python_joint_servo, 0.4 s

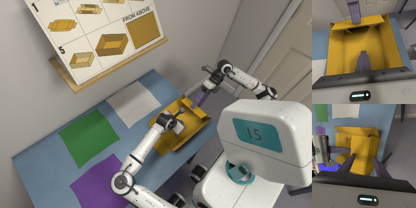R joints 46 70 -23 112 -68 94 46, 393 -257 75, 6 56 -82, -8 -82 -57, 70. L joints 86 16 -83 99 -85 61 -14, 399 -137 19, -4 -58 -81, -100 9 -1, 0. Torso joints 192. Base. Camera 183 332 969, 36 -41 -84, -73 -69 2
right.servo_j([0.798, 1.227, -0.405, 1.960, -1.185, 1.634, 0.800])
right.gripper.move(0.070)
left.servo_j([1.497, 0.273, -1.448, 1.723, -1.489, 1.073, -0.245])
left.gripper.move(0.000)
torso.move(0.192)
base.move(0.000, 0.000, 0.000)

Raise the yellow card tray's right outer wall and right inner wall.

right.servo_j([0.891, 1.165, -0.468, 1.976, -1.268, 1.724, 0.872])
right.gripper.move(0.069)
left.servo_j([1.491, 0.267, -1.459, 1.714, -1.497, 1.074, -0.246])
